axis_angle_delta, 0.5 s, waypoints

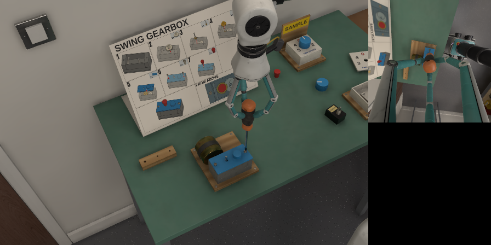R 477 1 248, -1 1 -100, -94 33 1, 25, tips 0 -22 198, 19 10 198, -11 7 197. Base. Camera -60 374 1055, 57 -22 -79, -44 -89 -7

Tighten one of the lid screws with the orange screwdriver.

position: -0.5 -0.4 0.1; rotation: 0.00 0.00 1.00 78.0; gripper: 1.0; thumb: 0.2 2.8 -1.0; index: -3.2 -2.8 -1.8; middle: 1.8 -1.2 -0.8
base: 0.0 0.0 0.0
